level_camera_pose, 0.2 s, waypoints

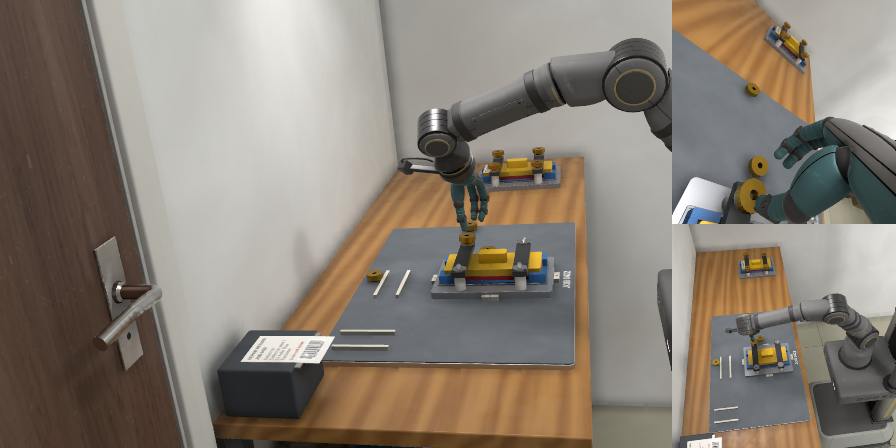R 181 479 1379, 0 100 -1, 61 0 80, 38, tips 12 14 104, 20 65 105, 5 65 105. Base. Camera 1338, -4 31 95, 99 14 0
R545620595500600499561500580038t500500500i500500500m500500500 B500500500

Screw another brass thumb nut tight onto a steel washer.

R548620598500600500491500600038m499501500 B501500500
